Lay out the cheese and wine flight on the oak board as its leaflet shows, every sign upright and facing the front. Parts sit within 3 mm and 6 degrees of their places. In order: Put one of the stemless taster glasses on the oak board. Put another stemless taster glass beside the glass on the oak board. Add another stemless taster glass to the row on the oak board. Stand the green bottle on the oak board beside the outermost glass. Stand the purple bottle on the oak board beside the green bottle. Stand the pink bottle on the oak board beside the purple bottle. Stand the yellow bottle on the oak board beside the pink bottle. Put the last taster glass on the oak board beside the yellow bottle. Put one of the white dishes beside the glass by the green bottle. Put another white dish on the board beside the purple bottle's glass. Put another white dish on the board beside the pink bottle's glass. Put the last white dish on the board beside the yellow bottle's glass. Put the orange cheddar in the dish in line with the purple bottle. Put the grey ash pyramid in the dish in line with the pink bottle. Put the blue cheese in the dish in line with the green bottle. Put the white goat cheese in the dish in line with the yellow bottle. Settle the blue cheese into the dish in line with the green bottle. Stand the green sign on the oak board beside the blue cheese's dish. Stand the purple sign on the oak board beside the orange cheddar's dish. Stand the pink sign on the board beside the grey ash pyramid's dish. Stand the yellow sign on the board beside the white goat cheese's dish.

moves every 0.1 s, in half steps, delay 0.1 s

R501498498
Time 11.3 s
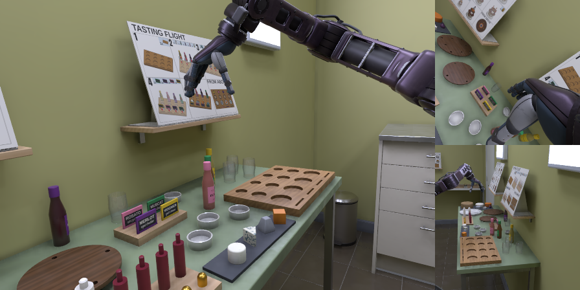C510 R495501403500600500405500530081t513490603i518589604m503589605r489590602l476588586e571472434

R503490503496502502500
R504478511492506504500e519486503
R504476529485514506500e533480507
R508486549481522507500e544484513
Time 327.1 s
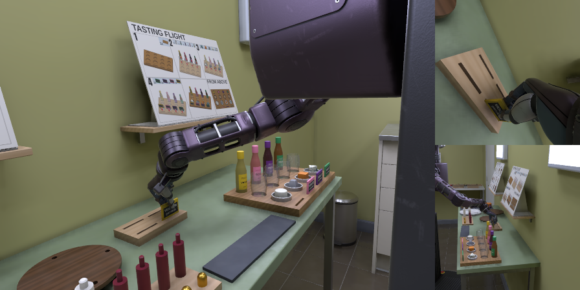C510 R464572420523591535416500554002t512530606i520544606m505544606r492534556l482533550e538512403

R501500499t502522491i497489496m499495496l501500498
Rm499494496r500500497
Rt502519492l501501498
Rm500493496r500500498l501500498
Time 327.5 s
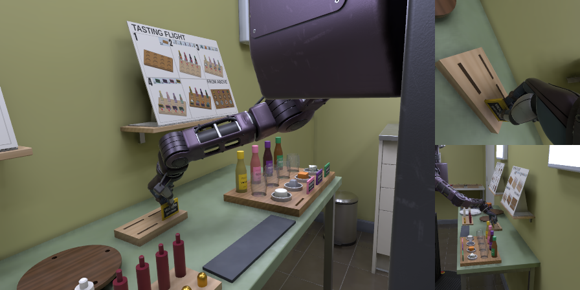C510 R464572420523591535416500554000t512532605i521544606m505545605r492534553l482533548e538512403

Rr500500498l500500498
Ri496489495r500500498l500500498
hold
R500496497r500500498l500500498
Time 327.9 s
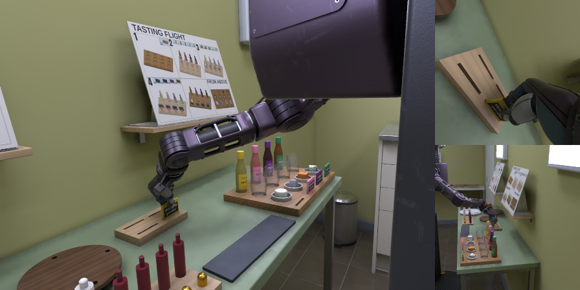C510 R464572420523591535416500554000t512532605i520544606m505545605r492533551l482533545e538512403

R500486497
R501474499
R517464500501500499500r500501498l500501499
R538460504
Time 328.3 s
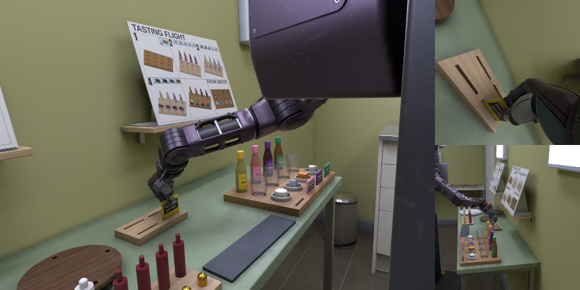C510 R465568420523591535416500554000t512532605i520544606m505545605r492534549l482533544e539511405

R568462508503500497500e561482537
R592468512e581480540
R606474514503502497500e594478538
R612480514504502499500e595466537
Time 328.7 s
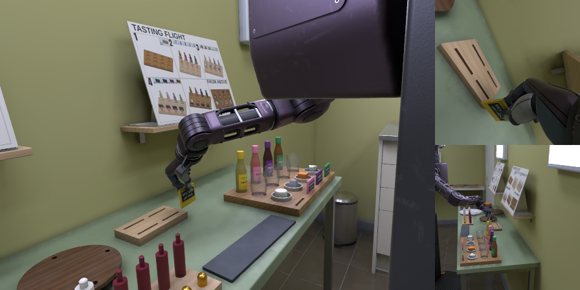C510 R481561423524590537416500555000t512532605i520544606m505545605r492534548l482534543e554507412

R612484514504502496500e594458533
R612486514504502496500e595462523
R610488513e601470511
R612488514503502497500e605472502
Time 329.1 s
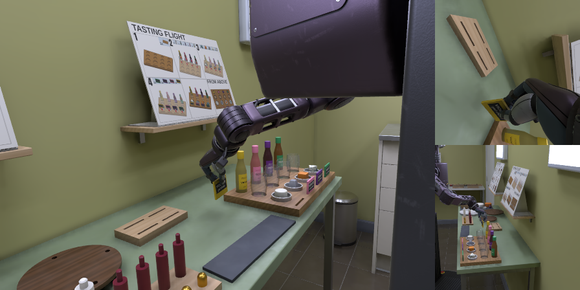C510 R506558426525588539417499555000t512532605i520544606m505545605r492534548l482534543e573500417

R612486514504502496500e606470494
R610488513e606468486
R610490513503500497500e607464479
R612492514503500497500e604460470
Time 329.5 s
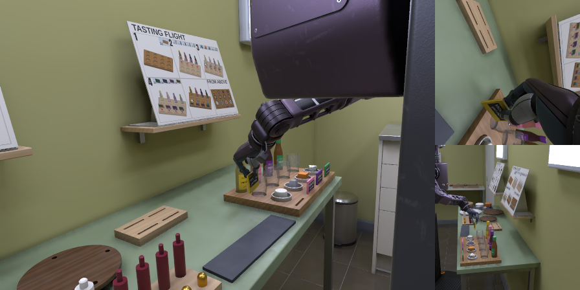C510 R525556429527587541417500556000t512532605i520544606m505545605r492534548l482534543e594494415

R612500514504502496500
R606508514504502496500
R592524512
R574536508503500497500
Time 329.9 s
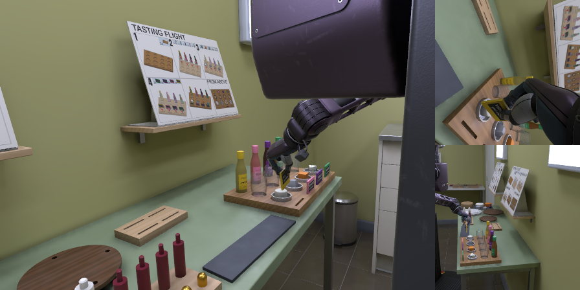C510 R546558432529586543417500556000t512532605i520544606m505545605r492534548l482534543e612488407

R545544505
R521544501
R504528499
R499512499
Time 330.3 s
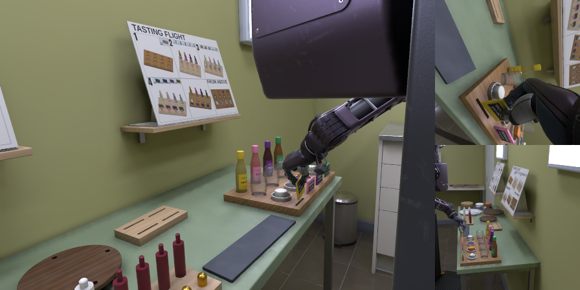C510 R552566432530585543417500556000t512532605i520544606m505545605r492534548l482534543e614489405

hold
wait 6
R497498500
hold
Rt504519492i498489496r500501499l500501499
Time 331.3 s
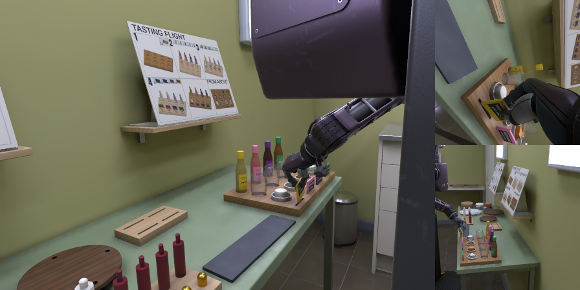C510 R552566433530585543417500556000t512532605i520544606m505545605r492534548l482534543e614489405

R499500499
hold
hold
R499506499506510508500
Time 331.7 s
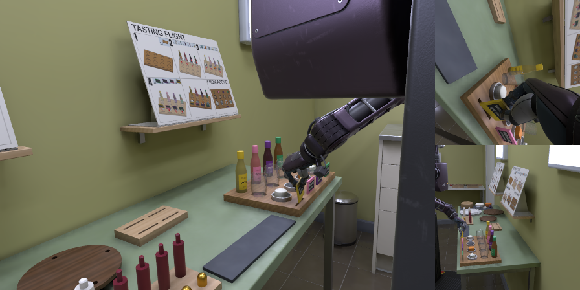C510 R552566433530585543417500556000t512532605i522543606m505546605r492535547l482535542e614489405

R497512500509516514500
R499512499507512513500
R497508500
R500504500503502500500
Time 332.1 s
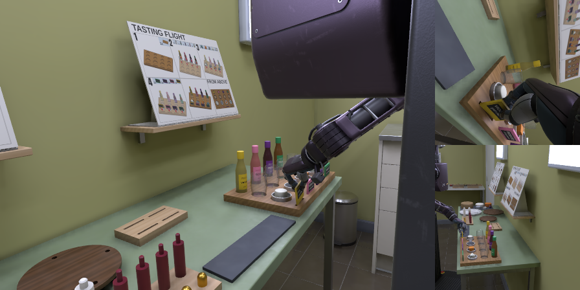C510 R552568433527585545422492562000t512532605i522543606m505546605r492535547l482535542e613492404

R499506499
R499506499
R497506497t505519492r499501500
hold
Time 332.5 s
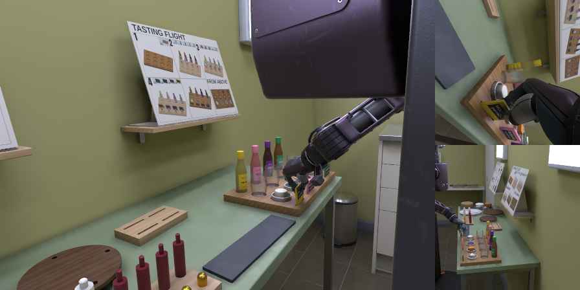C510 R552569433527585545422492562000t512532604i522543606m505546605r492535547l482535542e613493404

hold
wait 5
R497500497t507519492i495490496m499491495
R497498497501500501500
R499496496513506501500
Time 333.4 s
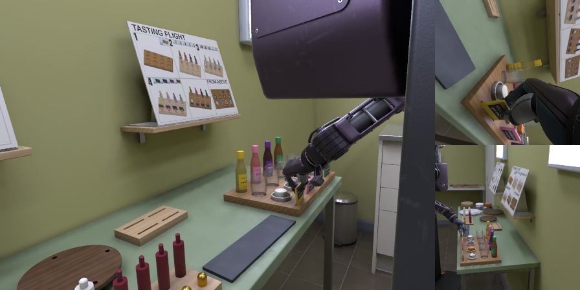C510 R552569433527585545422492562000t512532604i521543606m505546605r491536547l482535542e613493404

R499496496523512500500e483522503
R499498496520510500500
R497500497
R499504499
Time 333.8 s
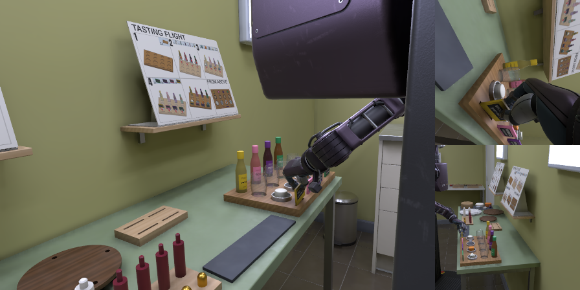C510 R552568433530580553426484565000t512532605i520543606m505546605r491536547l482535542e610496404

R497506500
R497506500
R496506499
hold
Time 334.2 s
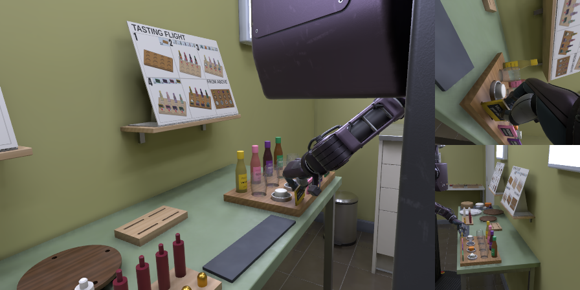C510 R552569433530579553426484565000t512532605i520543606m505546605r491536547l482535542e610497405

hold
hold
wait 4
R500498500496500504500
R500498503490500507500
